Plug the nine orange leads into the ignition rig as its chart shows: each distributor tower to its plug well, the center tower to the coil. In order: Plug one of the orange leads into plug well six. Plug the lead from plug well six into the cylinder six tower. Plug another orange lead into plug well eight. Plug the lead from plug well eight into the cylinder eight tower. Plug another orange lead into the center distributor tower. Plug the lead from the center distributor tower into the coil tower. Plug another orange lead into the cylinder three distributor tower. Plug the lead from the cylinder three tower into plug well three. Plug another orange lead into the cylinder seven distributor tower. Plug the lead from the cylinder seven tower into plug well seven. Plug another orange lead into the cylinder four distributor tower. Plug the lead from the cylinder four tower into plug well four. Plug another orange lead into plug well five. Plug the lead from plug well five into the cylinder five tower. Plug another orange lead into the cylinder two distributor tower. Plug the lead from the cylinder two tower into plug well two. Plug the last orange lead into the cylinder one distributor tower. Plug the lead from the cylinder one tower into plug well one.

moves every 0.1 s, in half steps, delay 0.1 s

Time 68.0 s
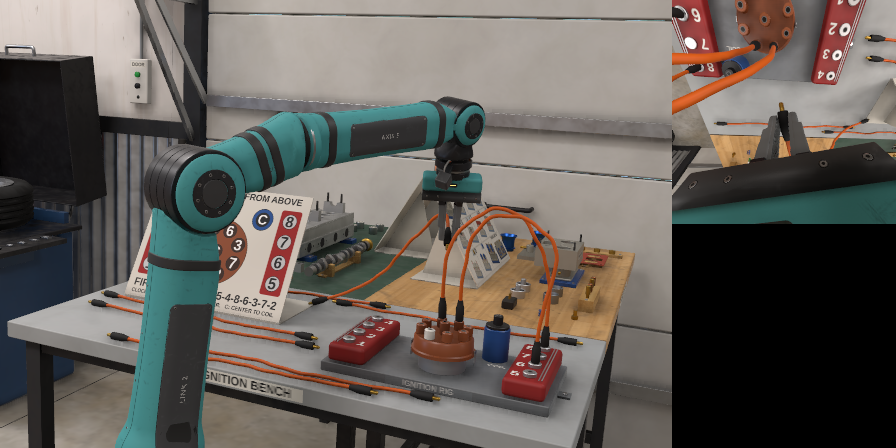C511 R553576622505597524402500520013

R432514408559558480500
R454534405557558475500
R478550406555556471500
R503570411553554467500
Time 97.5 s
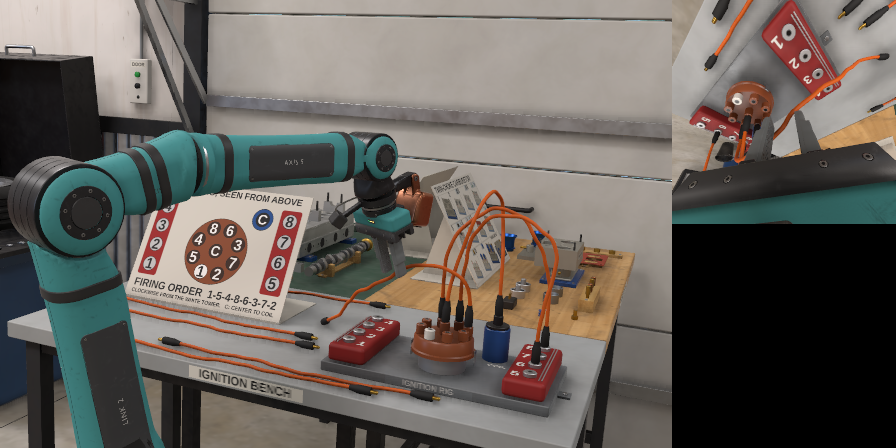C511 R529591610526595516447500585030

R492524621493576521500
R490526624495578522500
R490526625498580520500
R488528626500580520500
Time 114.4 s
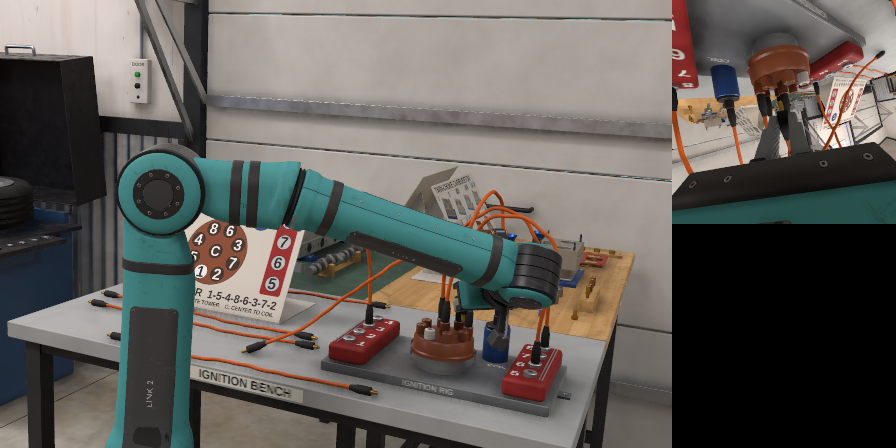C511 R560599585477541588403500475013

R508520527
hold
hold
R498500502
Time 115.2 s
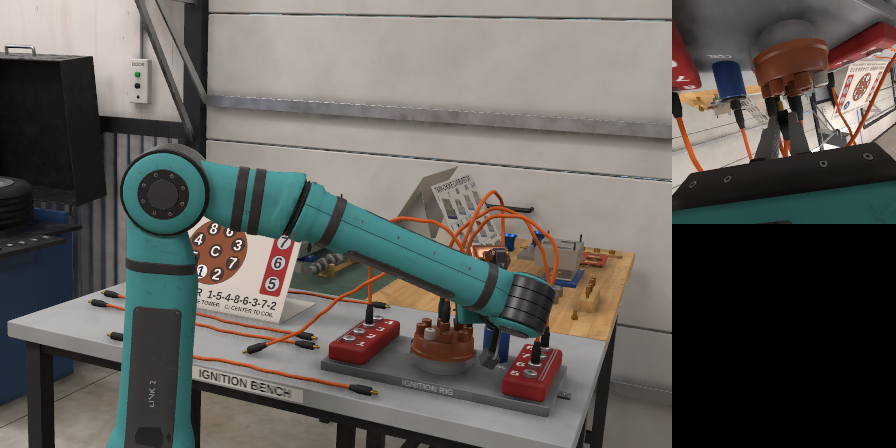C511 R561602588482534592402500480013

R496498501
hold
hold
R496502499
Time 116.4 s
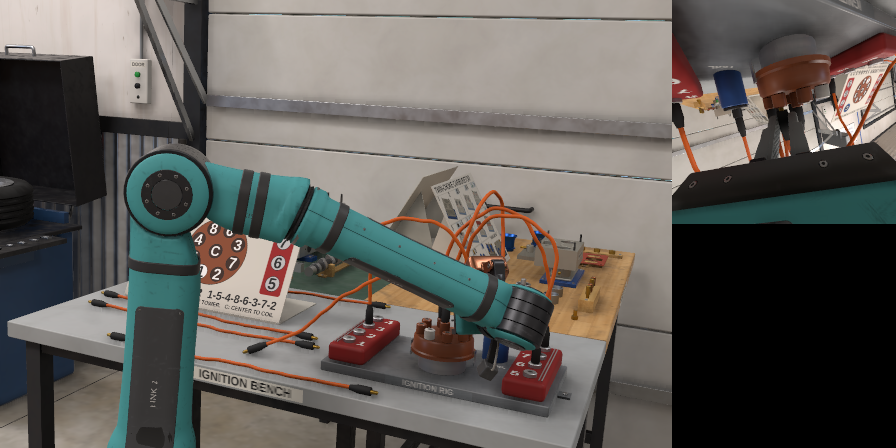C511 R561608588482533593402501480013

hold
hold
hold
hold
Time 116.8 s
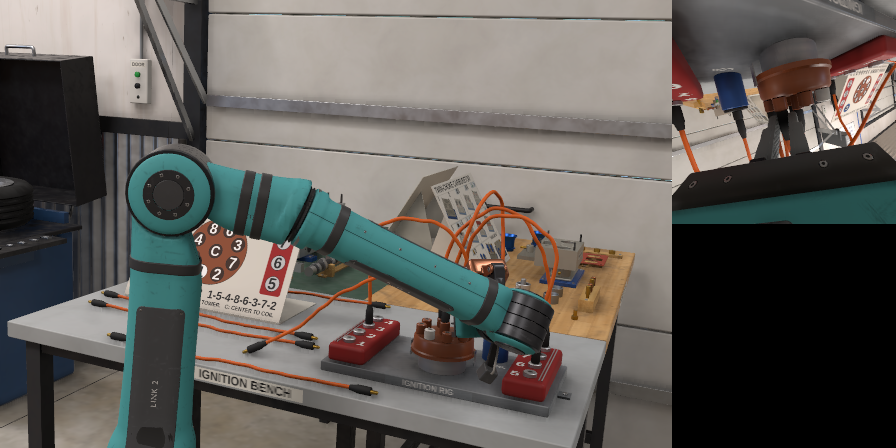C511 R561608588482532593402501480013

hold
hold
hold
R498506502496500501508
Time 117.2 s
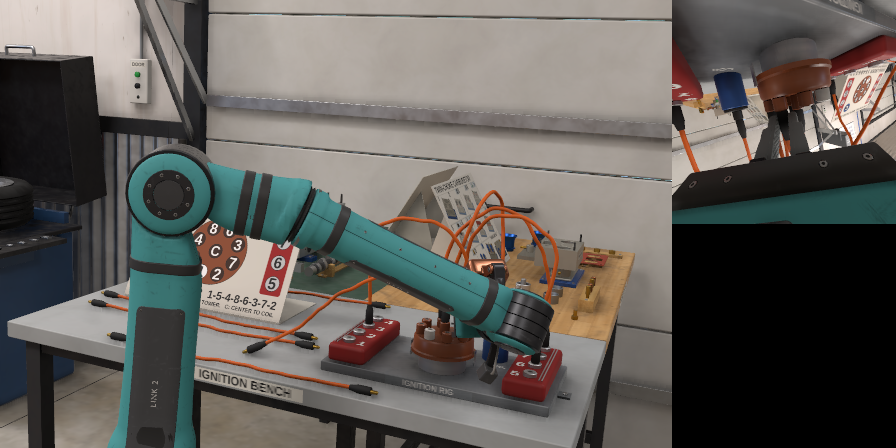C511 R561608588482532593402501480013

R498500502496500501510
R498496500
hold
R497486485498502498500
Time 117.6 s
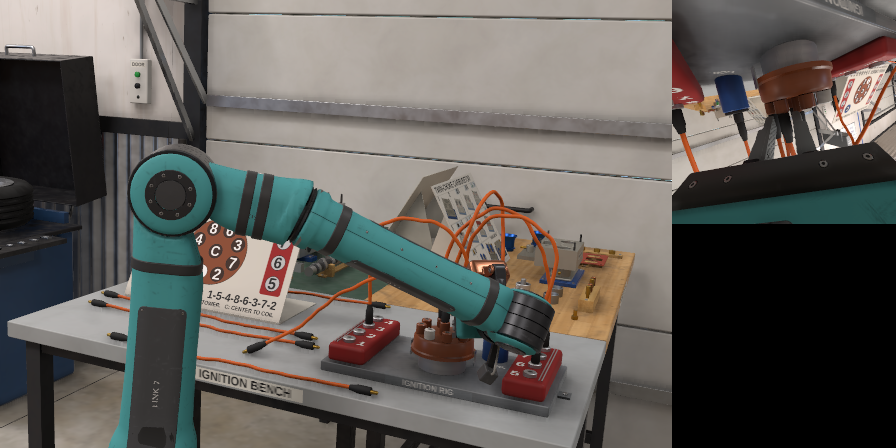C511 R561608588481533592402500480023

R497482473496504497500
R493470454488512498500
R483456440478522498500
R467442437464536498500
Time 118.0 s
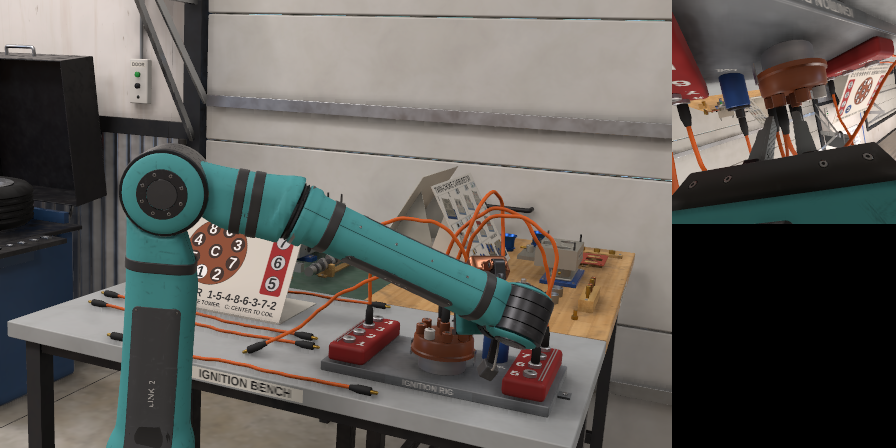C511 R560605583486538592401500485023

R450436442454548497506
R436438457446558500500
R425444473444562504500
R416454489444562508500
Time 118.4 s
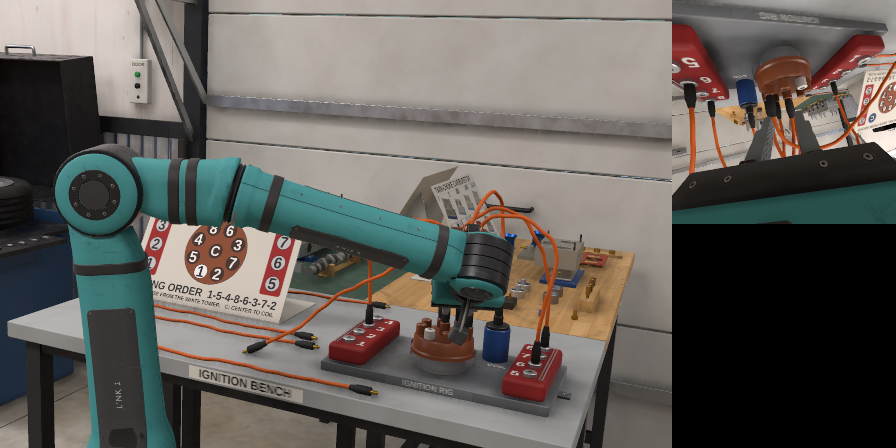C511 R552596576508560580401499511029

R411464500447560510500
R408472508450558514500
R408478512453556518500
R406484517458556520500
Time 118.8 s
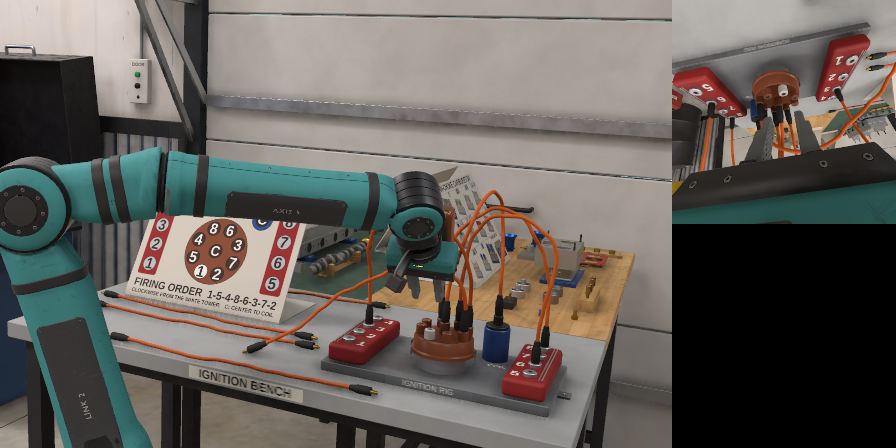C511 R538592577524580555409499541029

R407490523463554519500
R408498528468556520500
R407504534473558520500
R406512541478560521500
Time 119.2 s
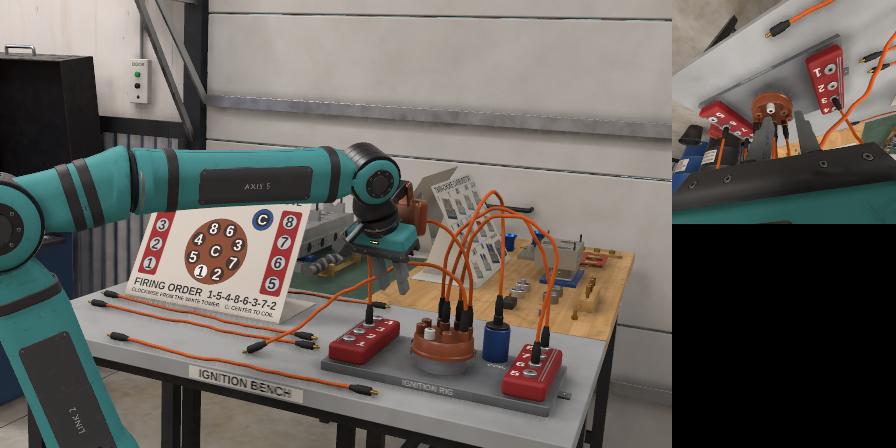C511 R524591581527591531425500566029

R403516548482562521500
R400520554483564523500
R398524558485566524500
R394526563489568526500
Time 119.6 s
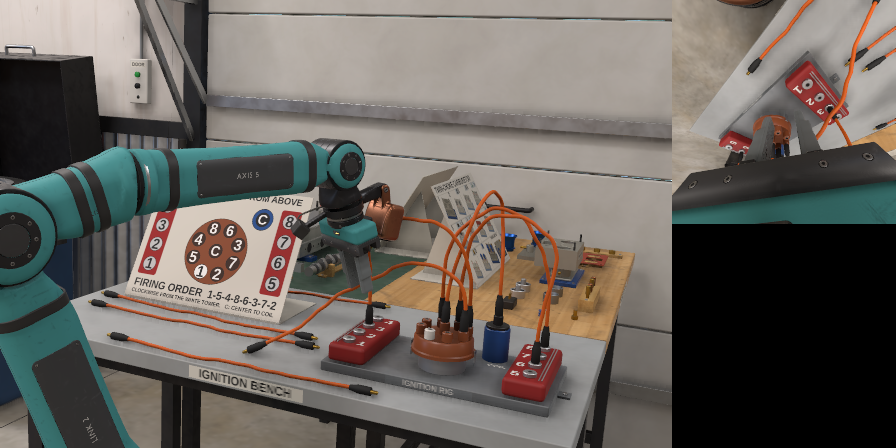C511 R509594589524596513451500587029

R391530567491570527500
R387532569494572528500
R386536573495574528500
R385540575497576528500
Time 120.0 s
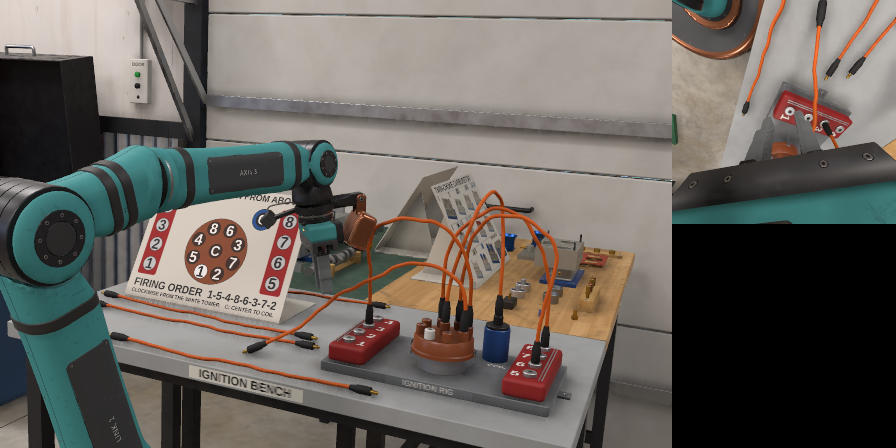C511 R493599599514599502486500599029

R384546576500574528500
R391548573503570526500
R402550566505562524500
R425544550505548519500
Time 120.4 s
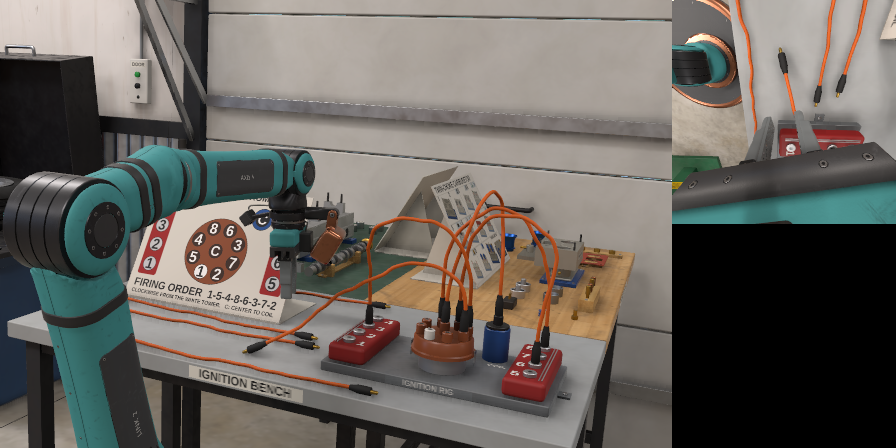C511 R477606611502600500523500597029

R447536535506534515500
R469524520
hold
R493504503501504504500
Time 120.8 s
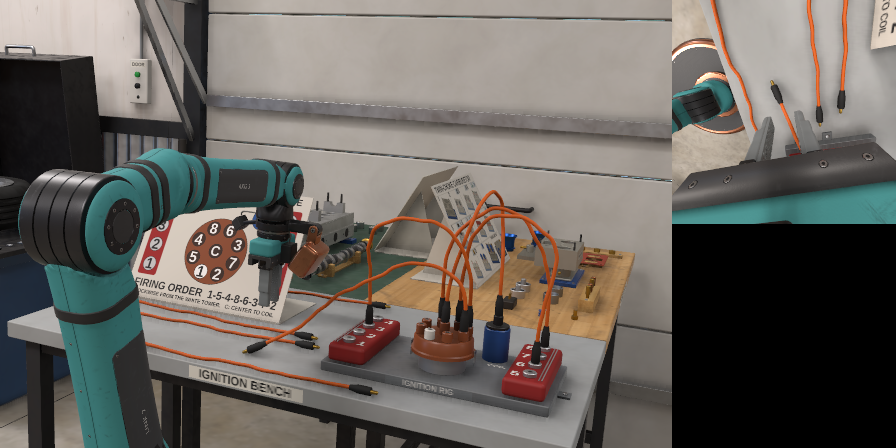C511 R470611615496600502537500593029

hold
hold
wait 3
R501498497
hold
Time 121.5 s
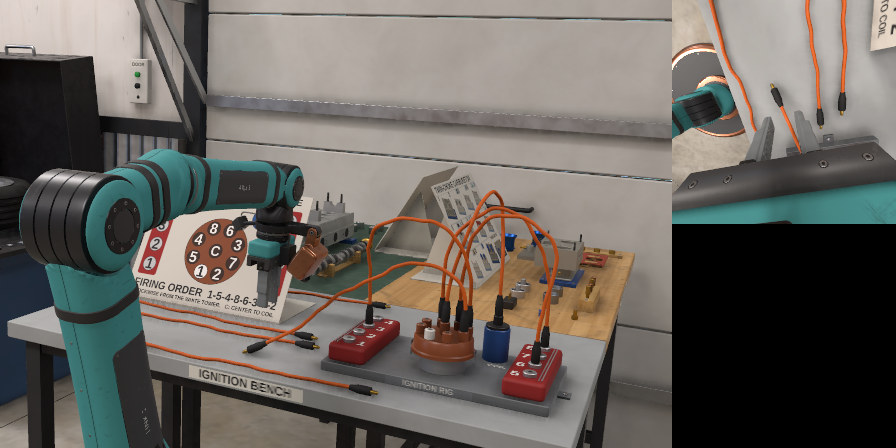C511 R470611615495600502538500593029

hold
hold
hold
R495508498500494500494
R490522496500486500500
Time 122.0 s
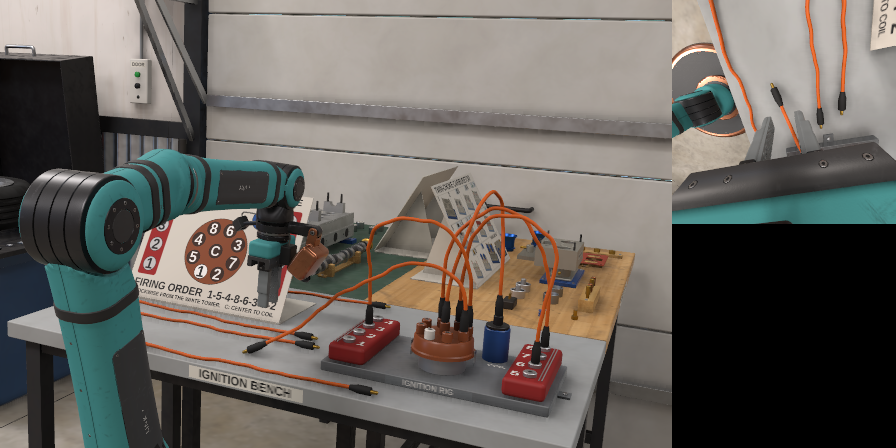C511 R470611615495600502538500593029

R482546492501474502500
R475568490501464504500
R473582490501464504500
R475586493501470504500
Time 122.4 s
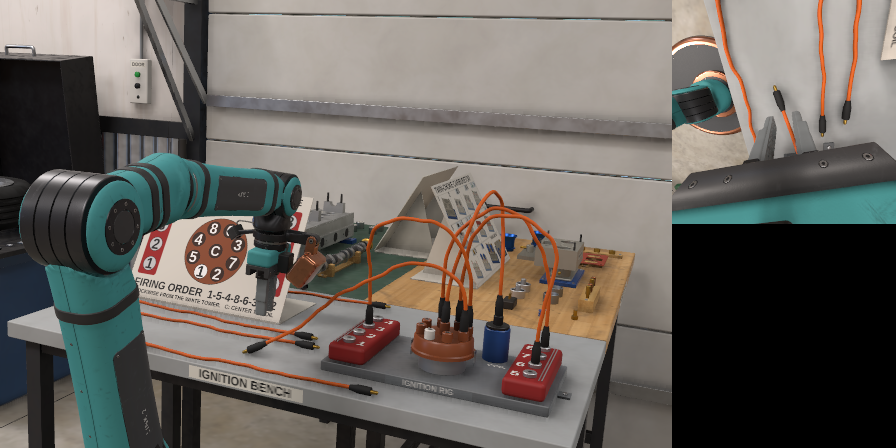C511 R467618614493600501525500597023

R482578494500480502500
R489566496
R493548497
R496532499
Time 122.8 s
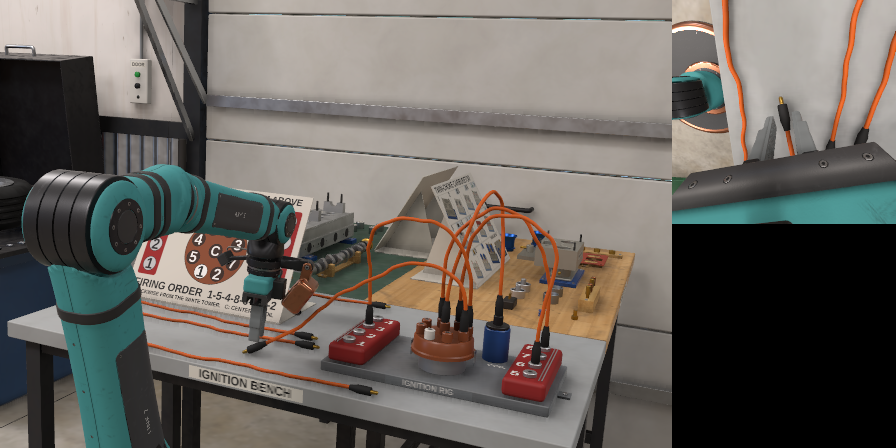C511 R465631614492600501514500599023

R498518498
R500508498500500500476
R500502498
hold
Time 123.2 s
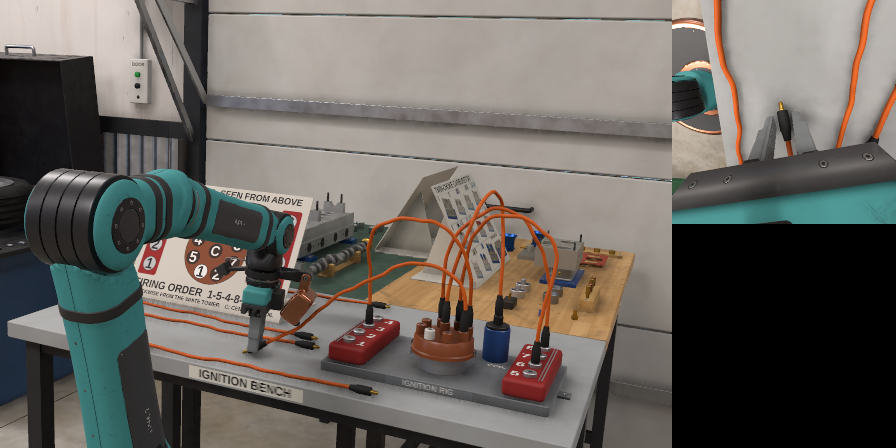C511 R464634614492600501514500599014

hold
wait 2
R505488493502498498500
R516476484502494498500
R534458465501486496500
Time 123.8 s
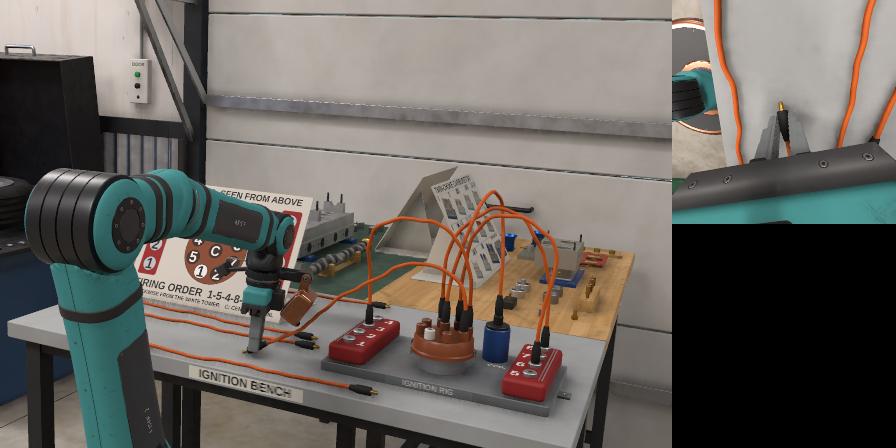C511 R465633614492600501513500599013

R554444447499478494500
R577434429499470492500
R595430414499464490500
R610432403499458488500
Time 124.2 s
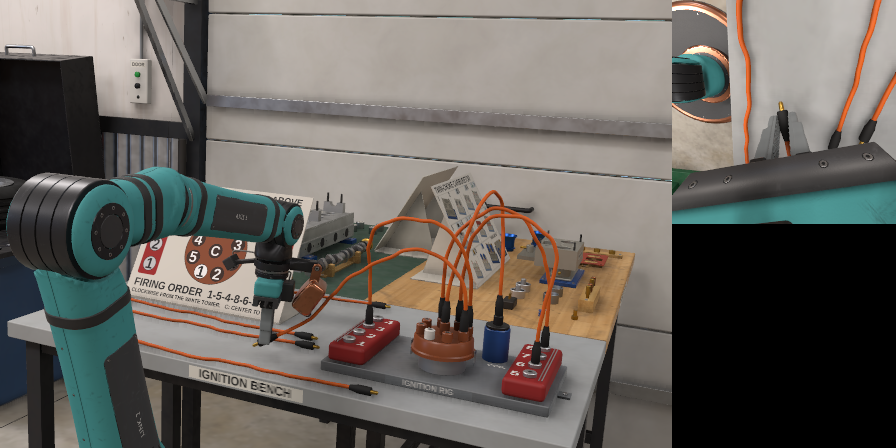C511 R473625606495600501502499600013

R617436399500454486500
R620440397501452484500
R623446398502452484500
R627450400503452482500
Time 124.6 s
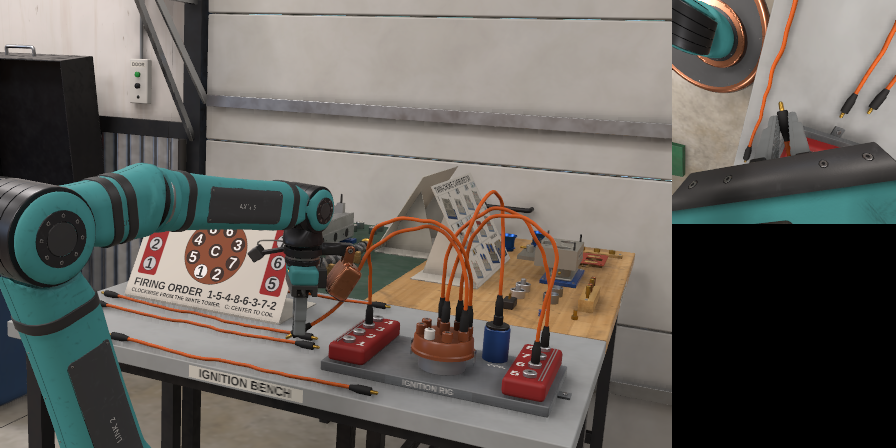C511 R491616591501600501478499598013

R628452403504452483500
R629456407506452481500
R632458412508450480500
R634462417509450480500
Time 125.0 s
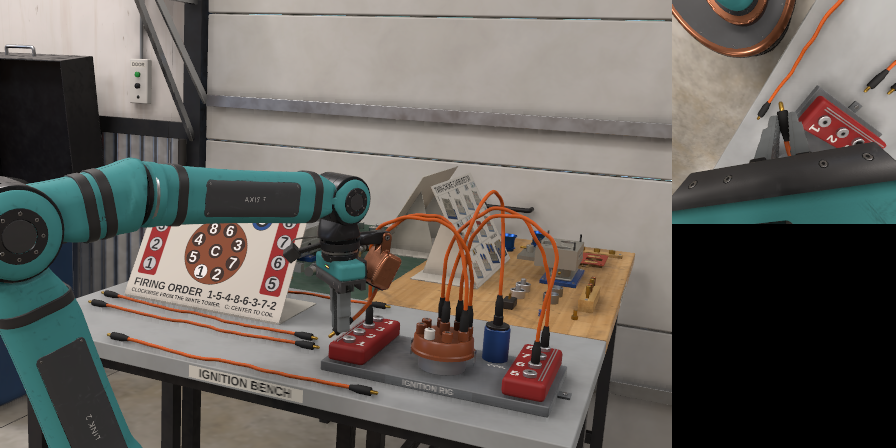C511 R510609577508600506454498589014

R637466423512450479500
R639470428514450478500
R642474437516448479500
R645476445518446479500
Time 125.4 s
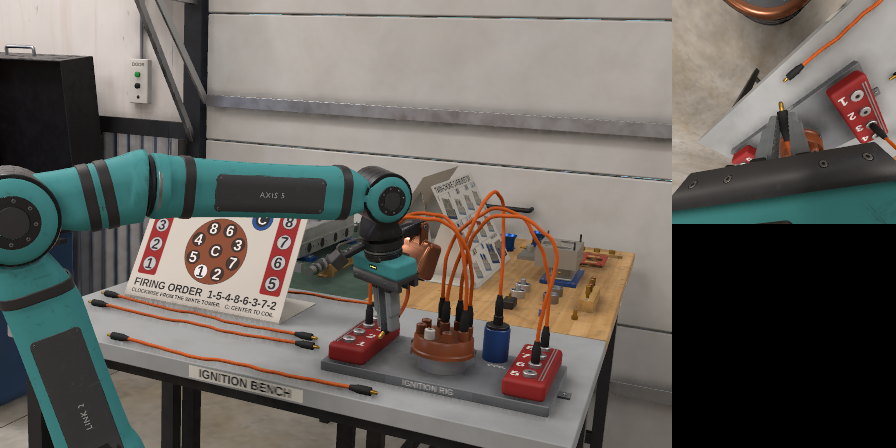C511 R530604566515598516432498574014

R648480452521446479500
R648482463525444480500
R650486473528444481500
R651490486531442482500
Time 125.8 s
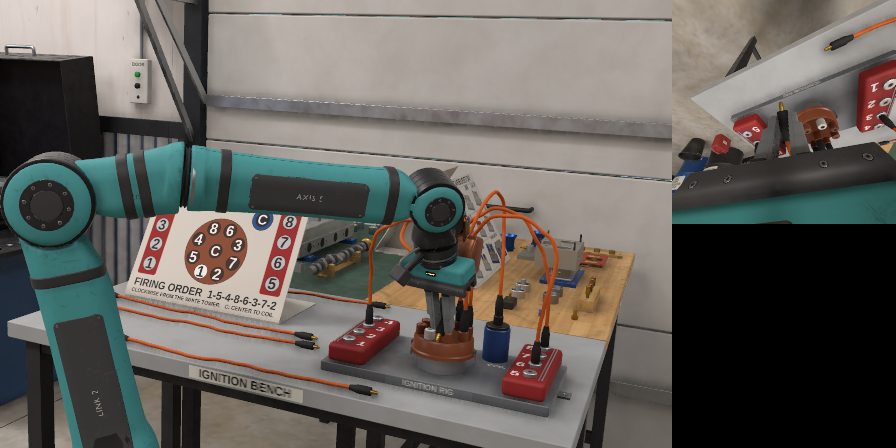C511 R553601559518593532414499551014

R652492500533440485500
R651494514535436489500
R647498527537434491500
R641502542538432496500
